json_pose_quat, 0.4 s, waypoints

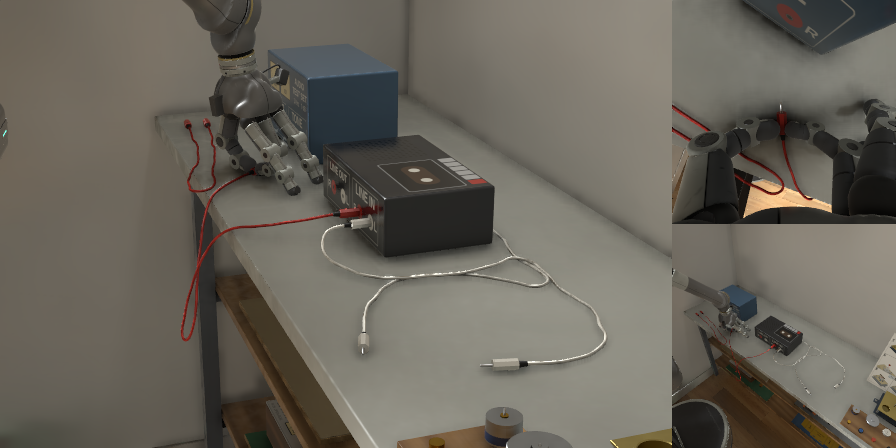R 552 163 4, 14 5 -99, 63 -78 5, 5, tips 0 -17 157, 30 108 169, 0 11 158, -30 117 163. Base. Camera 476 -1600 571, 11 93 -35, 99 -12 -1
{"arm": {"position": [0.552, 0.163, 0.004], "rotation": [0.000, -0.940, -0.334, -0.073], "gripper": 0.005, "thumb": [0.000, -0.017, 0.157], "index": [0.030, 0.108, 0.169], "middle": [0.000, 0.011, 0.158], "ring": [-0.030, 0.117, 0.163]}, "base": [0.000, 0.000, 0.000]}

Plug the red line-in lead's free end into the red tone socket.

{"arm": {"position": [0.549, 0.175, 0.027], "rotation": [-0.003, -0.960, -0.265, -0.095], "gripper": 0.000, "thumb": [0.000, -0.008, 0.152], "index": [0.030, 0.096, 0.176], "middle": [0.000, -0.002, 0.152], "ring": [-0.030, 0.104, 0.172]}}
